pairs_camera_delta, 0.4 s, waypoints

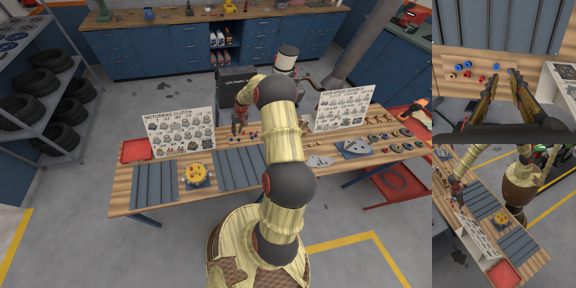R 139 -83 1053, -1 56 83, -95 26 -19, 28. Base. Camera 926, 0 -56 -83

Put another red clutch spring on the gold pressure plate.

position x=+68 y=-36 z=+55 rotation rx=+0.5 ry=+0.3 rz=-0.2
